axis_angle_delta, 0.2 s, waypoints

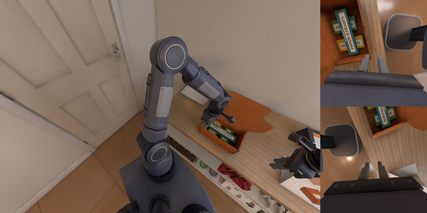R 480 -147 204, 0 13 -99, 100 0 0, 24. L 410 155 147, 0 -13 -99, -100 0 0, 26. Base. Head 57 53. Camera 12 61 726, 32 50 -80, 84 -54 0

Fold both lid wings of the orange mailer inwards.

right rotation: -0.42 -0.13 -0.90 0.5
left position: 0.1 0.1 0.0
base: 0.6 -3.9 10.6
head: -0.1 0.0
